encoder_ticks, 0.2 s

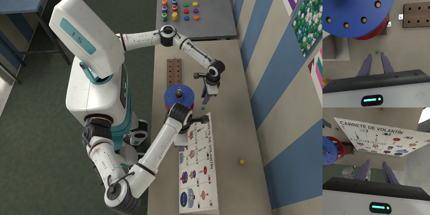R joints 134 55 -112 114 -62 95 60, 379 -249 315, 0 0 -100, -8 -100 0, 48. L joints 88 13 -96 60 99 -88 -131, 534 75 110, -15 -4 -99, -5 100 -3, 34. Torso joints 368. Base. Camera 358 -588 1226, -5 49 -87, 100 -4 -8
3571,2673,779,3344,1342,3124,2730,48,3049,2195,957,2735,3178,1049,562,34,368,0,0,2048

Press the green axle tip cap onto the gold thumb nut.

3571,2673,779,3345,1342,3123,2730,48,3007,2181,949,2698,3159,1078,630,34,368,0,0,2048
